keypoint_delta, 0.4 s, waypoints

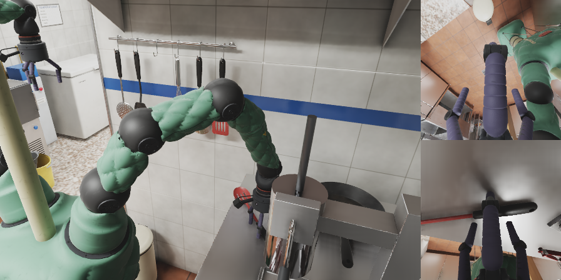R 175 745 756, -5 100 -9, 68 -3 -73, 72. L -592 308 1000, 0 100 0, 93 0 -36, 102. Camera 762, 0 47 89, 100 0 0

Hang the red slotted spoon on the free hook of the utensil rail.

R500501500528499470474501529 L500500500500500500500500500
